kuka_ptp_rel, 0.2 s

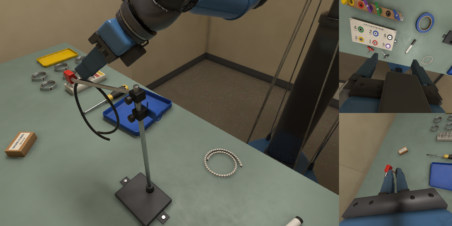R joints -2 36 71 -41 -77 -110, 739 -338 319, 45 -62 -64, -88 -42 -21, 12. L joints 0 49 65 0 -114 0, 682 216 332, 0 0 -100, 0 -100 0, 94. Torso joints 830. Camera 930 24 530, -58 -49 -65, -63 78 -1

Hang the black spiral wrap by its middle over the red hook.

R: GRIP(19.5)
